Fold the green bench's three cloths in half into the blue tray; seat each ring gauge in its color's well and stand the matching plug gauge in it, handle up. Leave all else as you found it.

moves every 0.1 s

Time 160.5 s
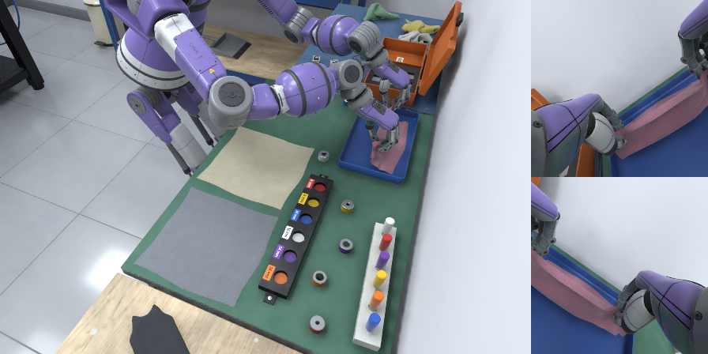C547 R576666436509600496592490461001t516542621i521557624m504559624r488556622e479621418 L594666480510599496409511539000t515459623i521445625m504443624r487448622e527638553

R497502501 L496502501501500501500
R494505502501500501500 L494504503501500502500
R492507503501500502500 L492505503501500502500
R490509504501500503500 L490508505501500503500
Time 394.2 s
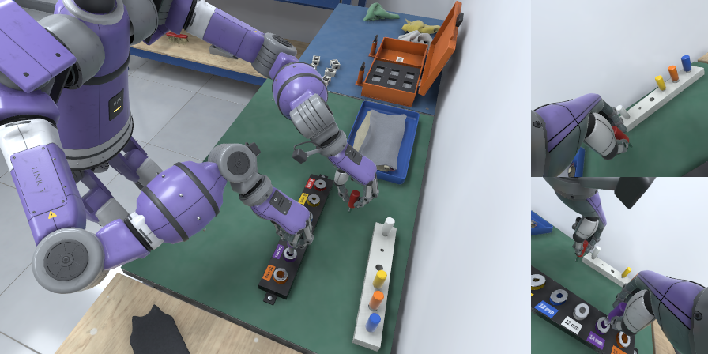C547 R512661357506600497592493461012t515535624i523562625m506560625r490543556e426624322 L547660383507600497408507539012t515465623i523440625m507437625r490458556e504619466

L488500524
L488500525
L488500524
L488500524
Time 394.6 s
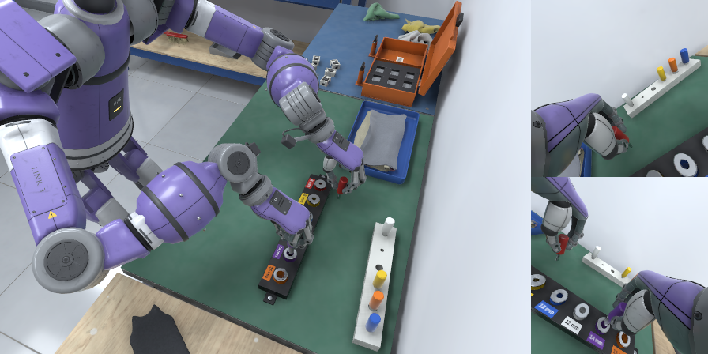C547 R512661357506600497592493461012t515535624i523562625m506560625r490543556e426624322 L542660393507600497408507539012t515465623i523440625m507437625r490458556e503621477

Rt501511496i499492497m500495498 L488501524
L490500522
L490501521
L491501517
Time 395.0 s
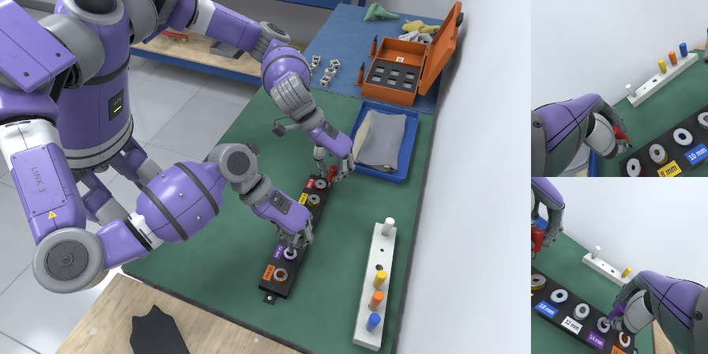C547 R512661357506600497592493461012t515534624i524561624m506560625r490543556e426624322 L537660402507600497408507539012t515465623i523440625m507437625r490458556e501621487

L492502513
L494501509
L494502508
L494502507
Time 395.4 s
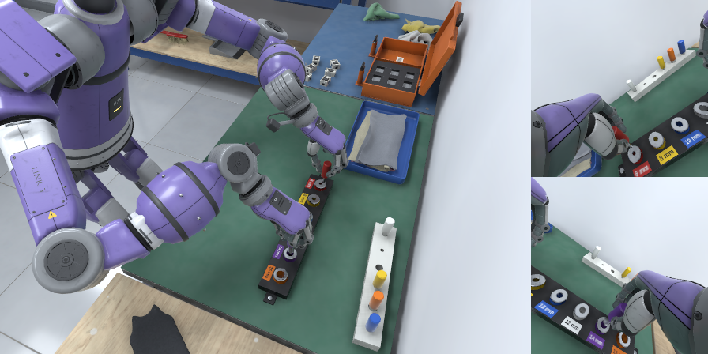C547 R512661357506600497592493461012t515534624i524561624m506560625r490543556e426624322 L535661406507600498408507539012t515465623i523440625m507437625r490458556e499622492

L496501506
L497500504
L498500502
hold
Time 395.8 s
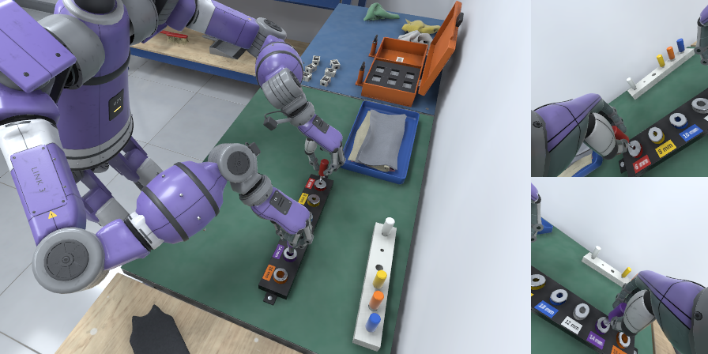C547 R512661357506600497592493461012t515534624i524561624m506560625r490543556e426624322 L534661408506600498408507539012t515465623i523440625m507437625r490458556e498622494

hold
hold
hold
L500500500
hold
Lt500490497i500504499m499508497r500499500
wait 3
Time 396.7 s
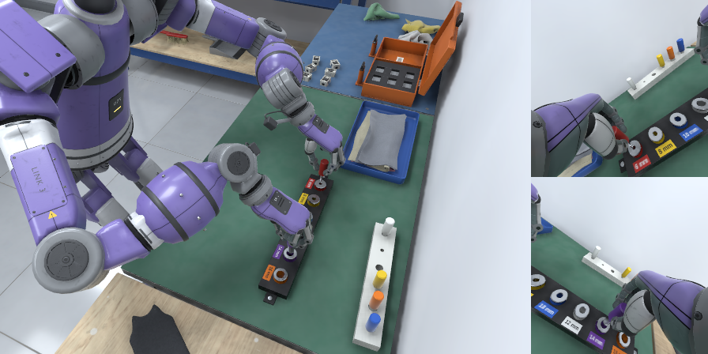C547 R512661357506600497592493461012t515534624i524561624m506560625r490543556e426624322 L534661408506600498408507539012t515466623i524441625m506437625r490457556e498622494

L500501500499500500500
R500501500
R500502500 L500502500499500499500
R500502500 L500502500
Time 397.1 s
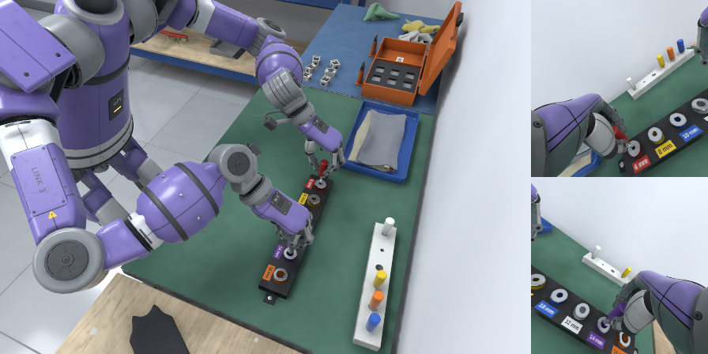C547 R512662357506600497592493461012t515534624i524561624m506560625r490543556e426624322 L534661408507600496408508539011t515466624i524441624m506438625r490457556e498622494

R500502500 L500503501500500499500
R499502500 L500503501500500499500
R499503500 L500503500499500499500
R500502500 L500502500499500499500
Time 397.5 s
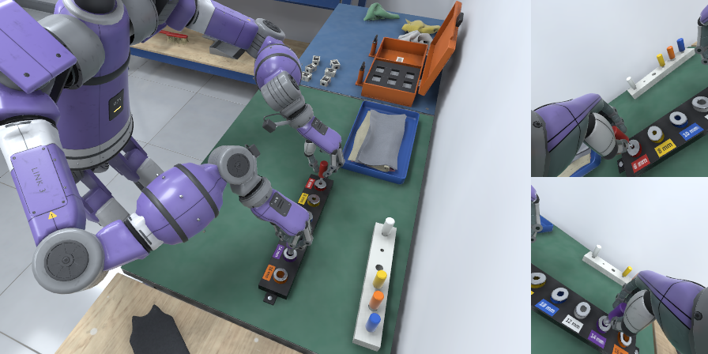C547 R512663357506600497592493461012t515534624i524561624m506560625r490543556e426625322 L534663408508600496408509539011t515466624i524441624m506438625r490457556e497623495

L500502500499500499500
R500501500
hold
hold
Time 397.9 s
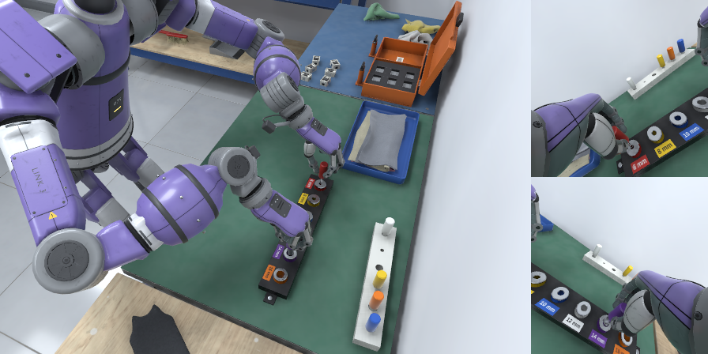C547 R512663357506600497592493461012t515534624i524561624m506560625r490543556e426625322 L534663408509599495408510539011t515466624i524441624m506438625r490457556e497623495

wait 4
L500501500
hold
hold
R500501500 L500501500
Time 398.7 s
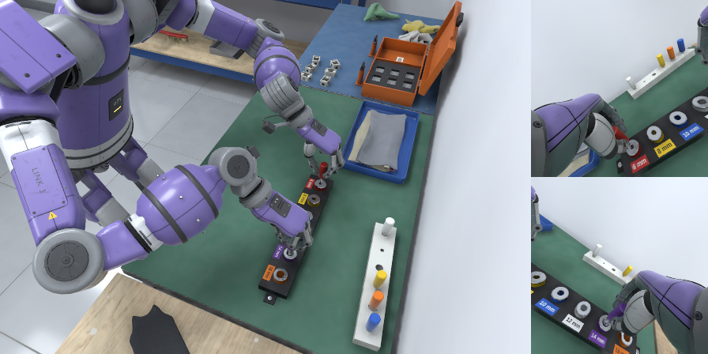C547 R512663357506600497592493461012t515534624i524561624m506560625r490543556e426625322 L534664408509599495408510539011t515466624i524441624m506438625r490457556e497623495

L500502500
R500502501 L500502500
L500502500
R500501500 L500502500
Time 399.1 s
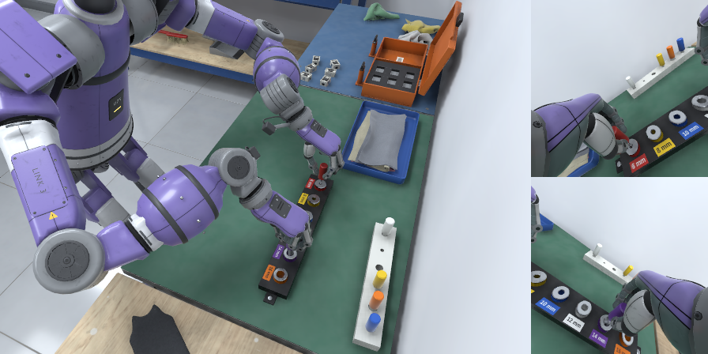C547 R512664357506600497592493461012t515534624i524561624m506560625r490543556e426625322 L534665408509599495408510539011t515466624i524441624m506438625r490457556e497624495

R500501500 L500502500e501497501
L500502500500500499500
R500501500
R500502500 L500502501
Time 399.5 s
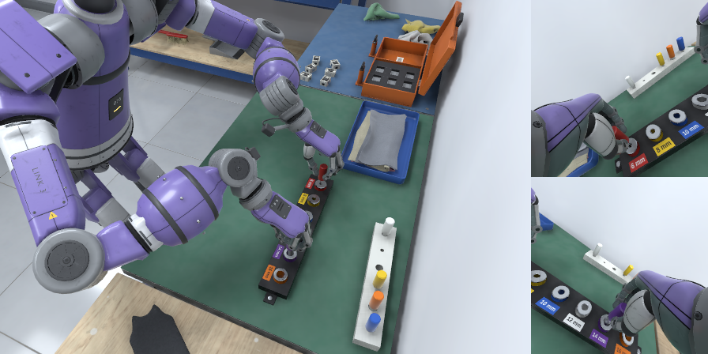C547 R512664357506600497592493461012t515534624i524561624m506560625r490543556e426625322 L534665408510599495409511539011t515466624i524441624m506438625r490457556e497623495

L500501500
L500501500
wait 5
R500500500
hold
R500501500 L500501500
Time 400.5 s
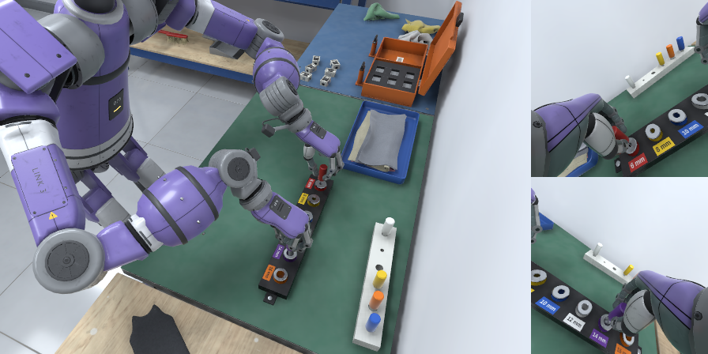C547 R512665357506600497592493461012t515534624i524561624m506560625r490543556e426625322 L534666408510599495409511539011t515466624i524441624m506438625r490457556e497623495

R500502500 L500502500
R500503500 L500503500
R500503500 L500503500
R500503500 L500503500
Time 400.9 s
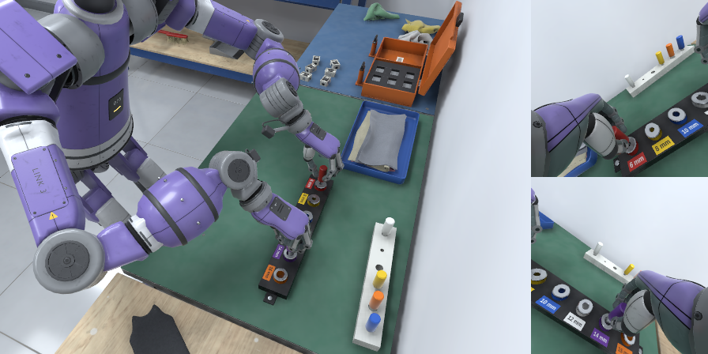C547 R512666357506600497592493461012t515534624i524561624m506560625r490543556e425626322 L534667408510599495408511539011t515466624i524441624m506438625r490457556e496624495

R500503500t502513497i498493498 L500502500
R500503500 L500502500
R500503500 L500503500
R500502500 L500503500
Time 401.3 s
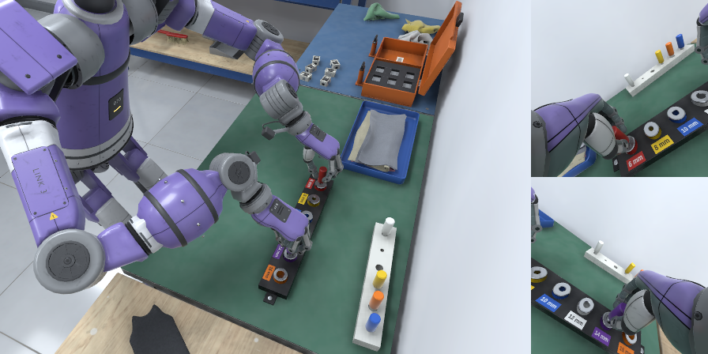C547 R512667357506600497592493461012t515534624i523562625m506560625r490543556e425626323 L534668408510599495409511539011t515466624i524441624m506438625r490457556e496624495

R500502500 L500503500
R500502500 L500502500
R500502500 L500502500
R500502500 L500503500
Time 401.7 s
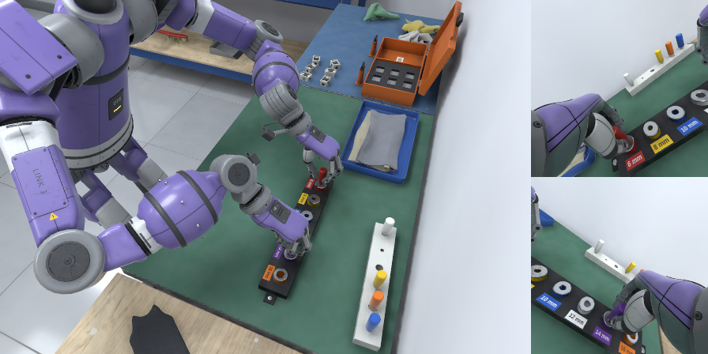C547 R512668357506600497592493461012t515534624i523562625m506560625r490543556e425627323 L534668408510599495409511539011t515466623i524441624m506438625r490457556e496624495

hold
hold
hold
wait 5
L500502501
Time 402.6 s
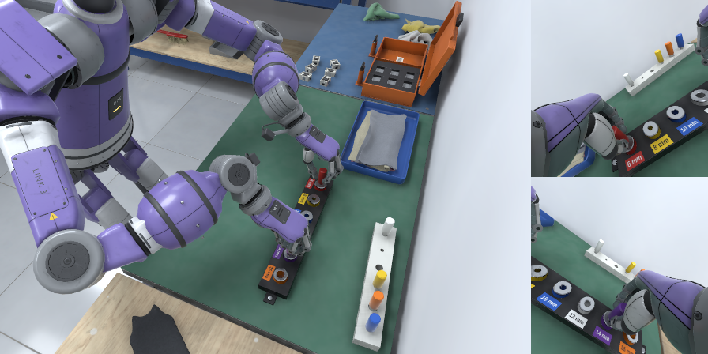C547 R512668357506600497592493461012t515534624i523562625m506560625r490543556e425627323 L534669408510599495409511539011t515466623i524441624m506438625r490457556e496625495

hold
R500500500t500506498i500496499m500497499 L500501500
Rt500499500i500499500m500499500
Ri500501500m500501500 L500500500t500495499i499502500m500504499
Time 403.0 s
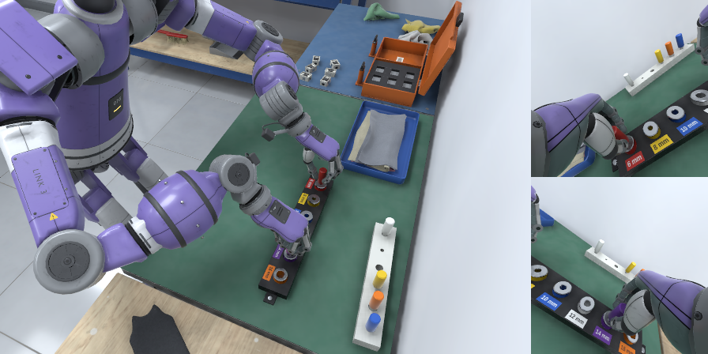C547 R511668357506600497592493461014t515533625i523562625m506560625r490543556e425627323 L534668408510599495409511539011t515466623i524441625m506438625r490457556e496625495

R501500500t500499500i500502500m500502500 Lt500499500i500501500m500501500
Lt500501500i500499500m500499500
hold
Rt500497500i499503500m500503500 Lt500499500
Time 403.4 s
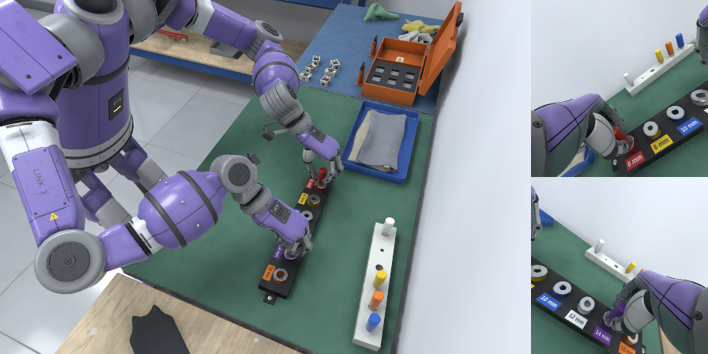C547 R512668357506600497592493461016t515532625i523564625m506562625r490543556e425627323 L534668408510599495409511539015t515468624i524440625m506436625r490457556e496625495

Rm500503500 Lt500500499i500499500
Rt500496500i500502500m500503500r500500501 Lt500502500i500497500m500497500
Ri501500500r500499502 Lt500503500
Ri501499500r500498506 Lt500502500
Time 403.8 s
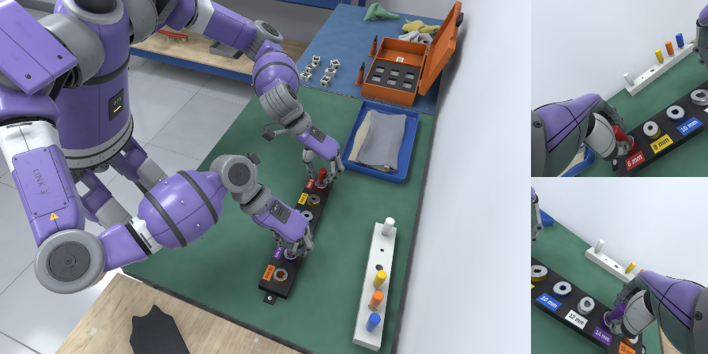C547 R512668357506600497592493461023t515528625i523567625m506566625r490542557e425627323 L534668408510599495409511539019t515469624i524437625m506433625r490457556e496625495

Rr500497507 Lt500502500i500498500m500501500r500502504
Rt500497500i500502501m500503500r500498506 Lt500505500i500495500m500498500r500503506
Rr500500504 Lr500503507
Rt500497500i500502500 Lt500504501i500496501r500501506
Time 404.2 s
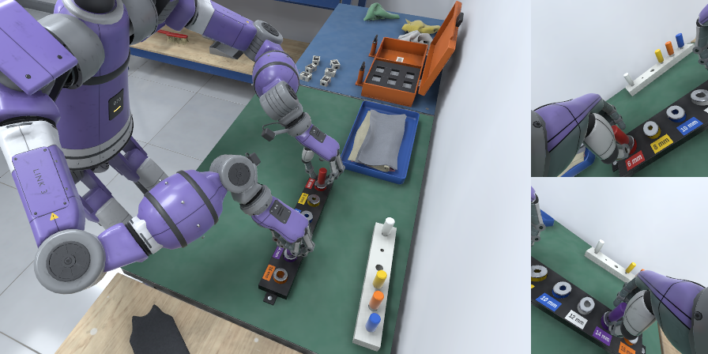C547 R512668357506600497592493461028t515525625i524568626m506568625r490540565e425627323 L534668408510599495409511539027t515474624i524433625m506432625r490460563e496625495

Rm500501500r500500502
Rt500497500i500503500m500503500 Lt500503500i500497500m500497500
hold
Lt500502500i500498500r500500501
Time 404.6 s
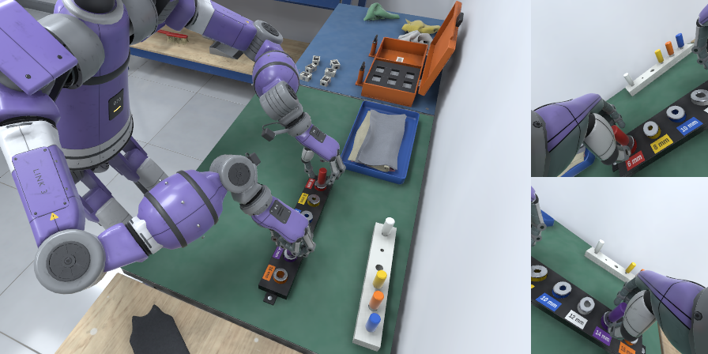C547 R512668357506600497592493461034t515522624i524571626m506571625r490540566e425627323 L534668408510599495409511539034t515477624i524429625m506429625r490460566e496625495

hold
R500499500t500499500i500501500 Lt500501500i500499500m500499500
R500498500 L500498500
R500496500e501496497 L500496500
R500493500 L500493500
